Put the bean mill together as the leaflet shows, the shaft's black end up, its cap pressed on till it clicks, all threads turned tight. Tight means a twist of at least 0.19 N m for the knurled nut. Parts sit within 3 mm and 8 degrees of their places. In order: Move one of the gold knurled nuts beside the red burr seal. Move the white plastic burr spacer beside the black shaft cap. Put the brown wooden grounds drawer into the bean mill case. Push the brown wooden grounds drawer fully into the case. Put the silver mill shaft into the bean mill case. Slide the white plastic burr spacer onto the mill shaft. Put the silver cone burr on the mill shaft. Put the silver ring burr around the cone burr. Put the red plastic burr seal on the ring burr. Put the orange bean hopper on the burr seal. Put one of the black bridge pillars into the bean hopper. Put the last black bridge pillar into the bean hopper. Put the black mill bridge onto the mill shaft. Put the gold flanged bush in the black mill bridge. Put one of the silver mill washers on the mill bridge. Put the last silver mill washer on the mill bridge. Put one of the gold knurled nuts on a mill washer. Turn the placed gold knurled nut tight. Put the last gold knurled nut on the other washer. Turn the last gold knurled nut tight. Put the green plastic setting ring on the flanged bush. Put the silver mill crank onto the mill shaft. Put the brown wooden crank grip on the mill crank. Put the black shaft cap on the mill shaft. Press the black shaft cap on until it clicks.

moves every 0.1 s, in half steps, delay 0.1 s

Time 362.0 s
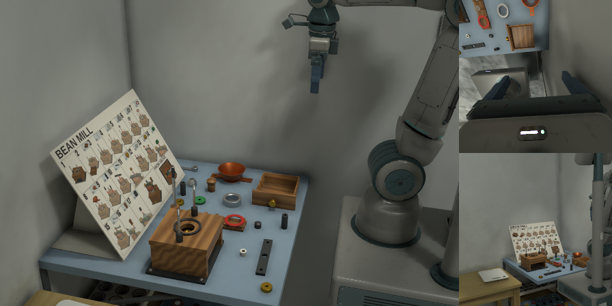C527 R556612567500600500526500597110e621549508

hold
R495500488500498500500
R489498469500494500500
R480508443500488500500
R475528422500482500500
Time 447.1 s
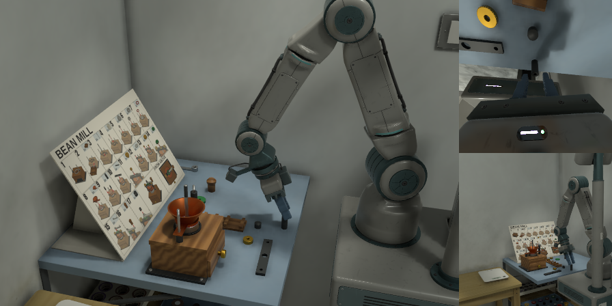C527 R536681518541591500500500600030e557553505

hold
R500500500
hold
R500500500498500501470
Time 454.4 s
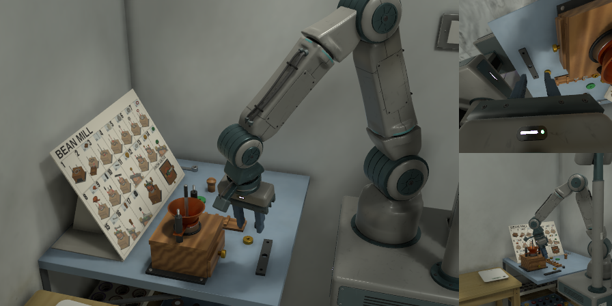C527 R515670482510597523408500540036e564551495

R524582503494472500500
R510562499496480501500e467516481
R503532500e484508485
R502510499498496501500
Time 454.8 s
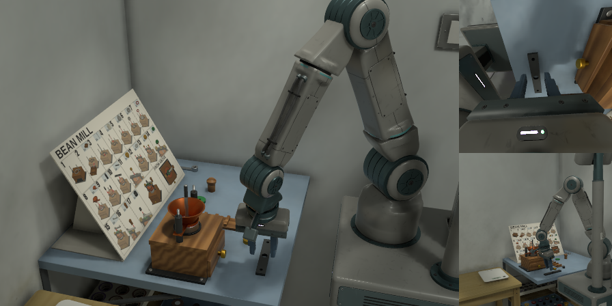C527 R519686483505598521402501522036e558554491

hold
hold
R498510501
R498520501
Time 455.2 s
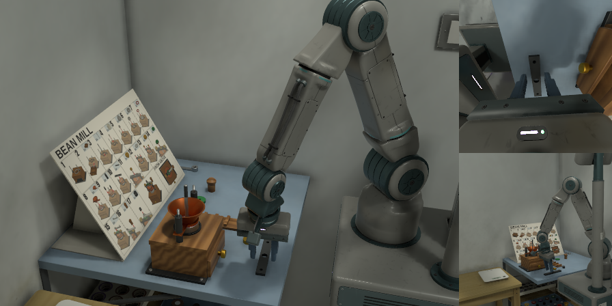C527 R519686483505598520402500521036e557554491

R498520501
R500514500
R500508500
hold
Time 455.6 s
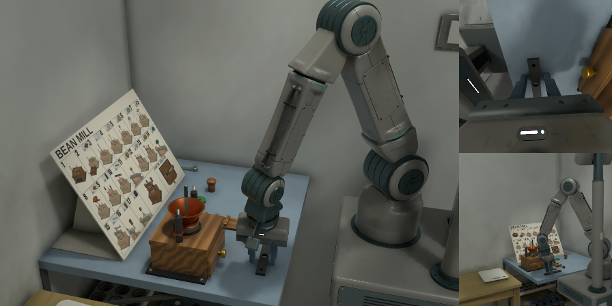C527 R519690483505598520402500521036e554556490

hold
hold
R500500500500500500464
hold
hold
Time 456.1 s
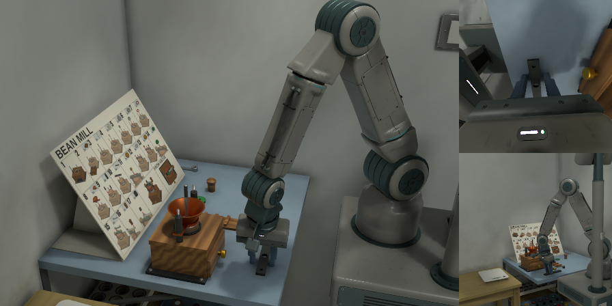C527 R519690483505598520402500521021e554556490

hold
R499482498
R494450500500502500500
R487424500
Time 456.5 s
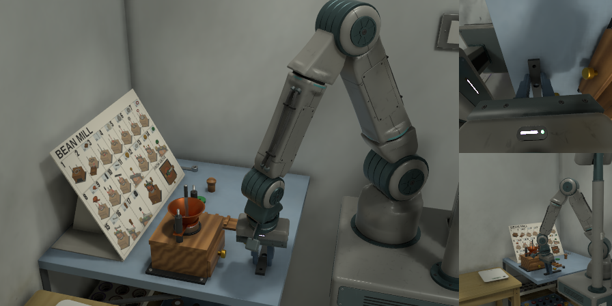C527 R519688483505598520402501521021e558554492

R476410500
R463408500
R453410501502502499500
R446414499
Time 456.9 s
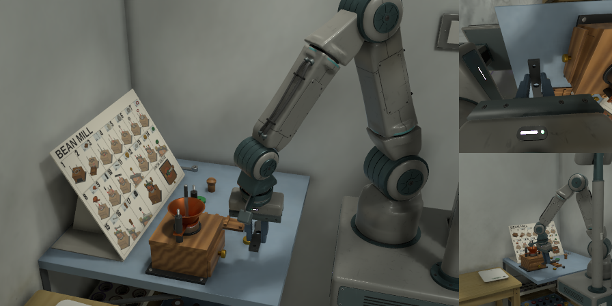C527 R513669483505598520402500522021e568550497

R441418499500502500500
R435422501
R429428501
R425434499500502500500
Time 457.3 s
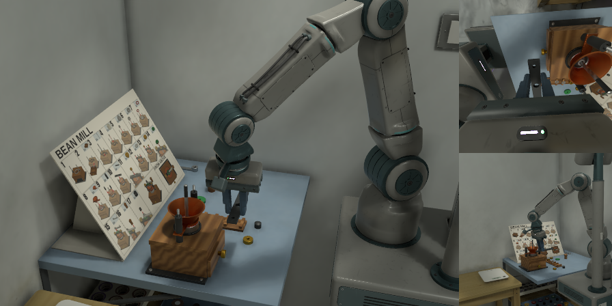C527 R499651483505598520403501523021e567550497

R422438499
R421446500501502502500
R421458500501502502500
R433478499500502500500
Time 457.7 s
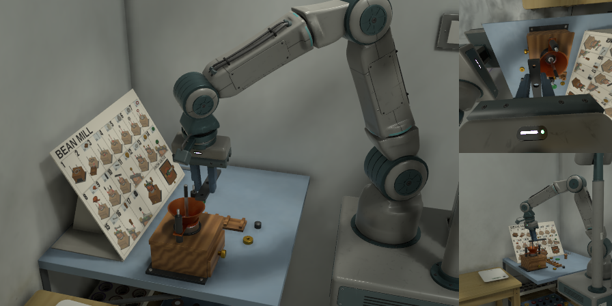C527 R482639482506598520403501525021e557554496

R455502500500502500500
R476512500
hold
hold
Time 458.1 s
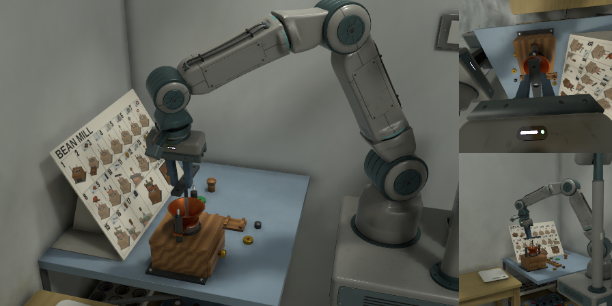C527 R474639482506598520403501526021e551556495

hold
R500500500
hold
R501502502
R503504503
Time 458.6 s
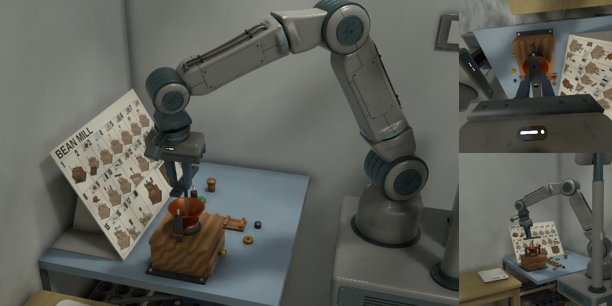C527 R474639482506598520403501526021e551556495

R501506502
R501506502
R500508500
R500508500
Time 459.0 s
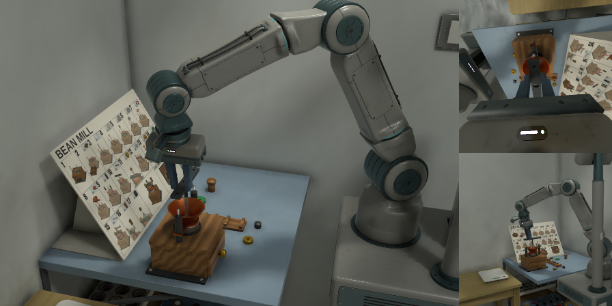C527 R474641483506598520403501526021e551556495

R500510500
R500510500
R500510500
R500510500
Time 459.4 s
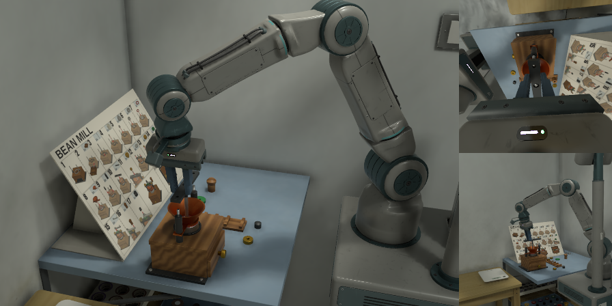C527 R474643483506598520403501526021e550557495

R501510502
R501508502
R500508500
R500508500
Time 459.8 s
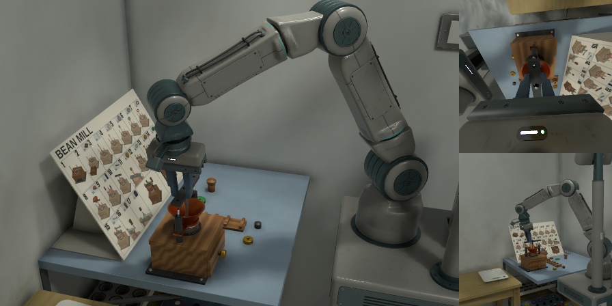C527 R474645483506598520403501526021e549557495

R500510500
R500508500
R500508500
R501508502
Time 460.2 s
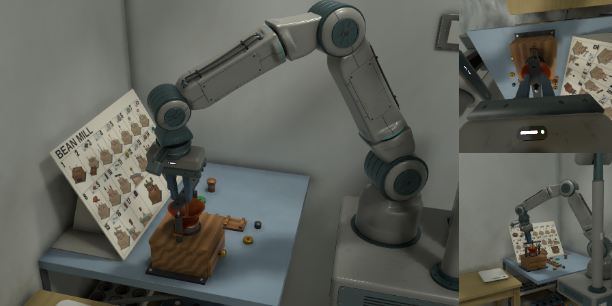C527 R474647483506598520403501526021e549558495

R501510502
R500510500
R500508500
R500508500
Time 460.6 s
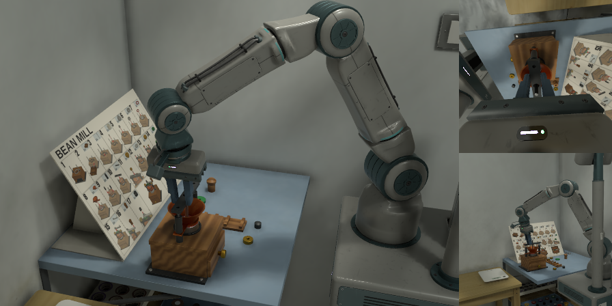C527 R474650483506598520403501526021e548558495

R500510500
R500510500
R500510500
R500510500
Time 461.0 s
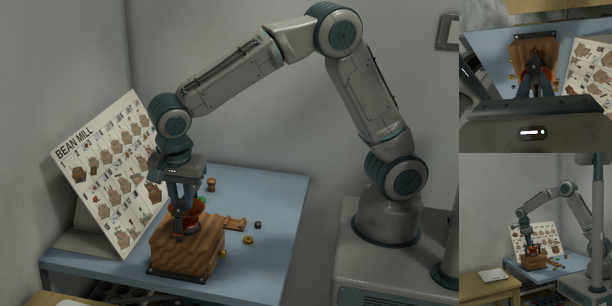C527 R474652483506598520403501526021e547558495

R500506500
hold
hold
R500500500500500500510
R500500500500500500509
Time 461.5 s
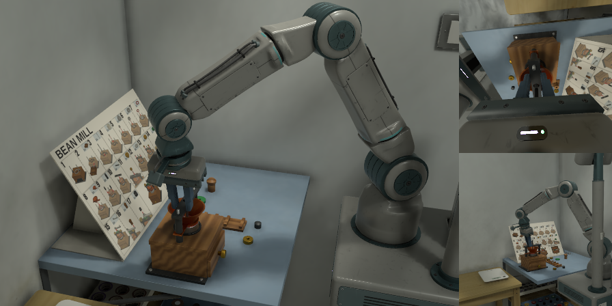C527 R474652483506598520403501526031e547559495

hold
hold
R501480502500504500500
R501444507503514500500
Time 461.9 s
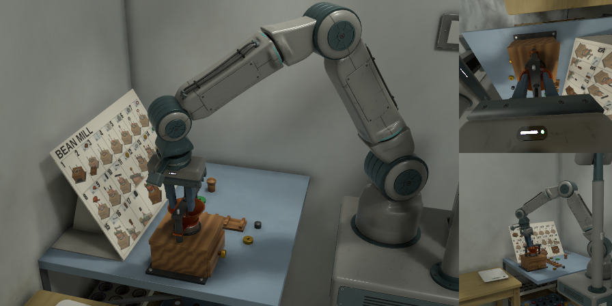C527 R474651483506598520404501527030e548558495

R501420520506524498500
R503418534507532496500
R502438551509536495500
R504466563509538495500
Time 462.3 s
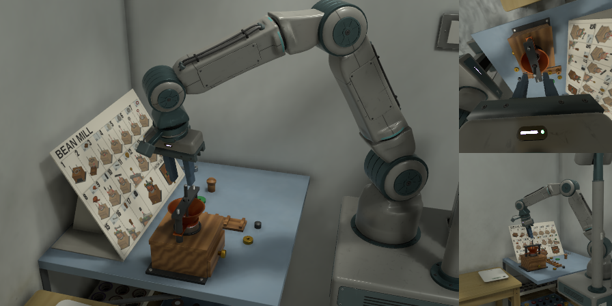C527 R474635490513596523412501547030e550557496

R501498571508538493500
R501522578508538493500
R501544581509538492503
R503562580509536492500
